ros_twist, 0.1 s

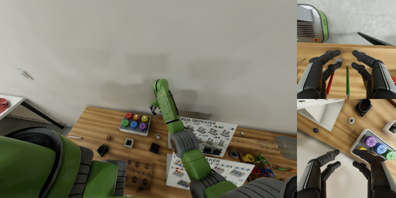R 533 12 243, 0 0 -100, -53 85 0, 32, tips 18 -24 147, 18 24 147, -18 24 147, -18 -24 146. L 45 526 23, 9 0 -100, -2 100 0, 28, tips 18 22 147, 18 -22 147, -18 -21 146, -18 22 146. Base. Camera 108 13 882, 63 10 -77, 16 -99 0

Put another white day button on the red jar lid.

right_twist: {linear: {x: 0.000, y: 0.000, z: 0.000}, angular: {x: 0.00, y: 0.00, z: 0.00}}
right_gripper: {position: 0.033}
right_thumb: {thumb_x: 0.000, thumb_y: 0.000, thumb_z: 0.000}
right_index: {index_x: 0.000, index_y: 0.000, index_z: 0.000}
right_middle: {middle_x: 0.000, middle_y: 0.000, middle_z: 0.000}
right_ring: {ring_x: 0.000, ring_y: 0.000, ring_z: 0.000}
left_twist: {linear: {x: -0.029, y: 0.003, z: 0.000}, angular: {x: -0.01, y: 0.14, z: 0.00}}
left_gripper: {position: 0.028}
left_thumb: {thumb_x: 0.000, thumb_y: 0.000, thumb_z: 0.000}
left_index: {index_x: 0.000, index_y: 0.000, index_z: 0.000}
left_middle: {middle_x: 0.000, middle_y: -0.004, middle_z: 0.009}
left_ring: {ring_x: 0.000, ring_y: 0.000, ring_z: 0.000}
cmd_vel: {linear: {x: 0.000, y: 0.000}, angular: {z: 0.00}}
